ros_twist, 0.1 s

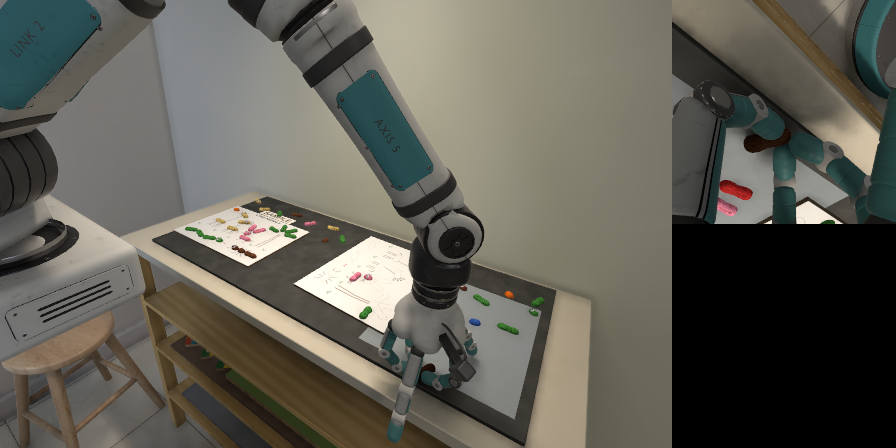R 383 -438 23, 0 0 -100, 18 98 0, 11, tips 0 -14 133, 107 -35 135, 7 10 132, -8 12 133, -104 -33 136. Base. Camera -5 -543 453, 74 52 -43, 58 -81 3

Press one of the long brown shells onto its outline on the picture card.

twist: {linear: {x: 0.056, y: 0.211, z: 0.057}, angular: {x: -0.08, y: -0.02, z: 0.23}}
gripper: {position: 0.009}
thumb: {thumb_x: 0.000, thumb_y: 0.000, thumb_z: 0.000}
index: {index_x: 0.000, index_y: 0.000, index_z: 0.000}
middle: {middle_x: 0.000, middle_y: 0.000, middle_z: 0.000}
ring: {ring_x: 0.000, ring_y: 0.000, ring_z: 0.000}
little: {little_x: 0.000, little_y: 0.000, little_z: 0.000}
cmd_vel: {linear: {x: 0.000, y: 0.000}, angular: {z: 0.00}}
